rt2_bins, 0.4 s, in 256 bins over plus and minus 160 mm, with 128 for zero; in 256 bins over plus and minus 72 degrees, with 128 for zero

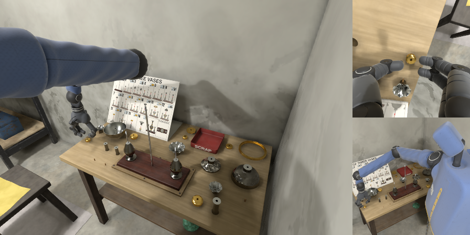R 715 -508 764, 2 2 -100, 81 58 3, 33, tips 0 -29 159, 15 26 160, -15 27 160. Base. Camera -375 -378 1493, 67 -50 -54, -61 -79 -2

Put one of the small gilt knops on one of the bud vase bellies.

0 128 128 123 128 128 128 201 128 128 128 128 128 128 128 128 128 128 128 128
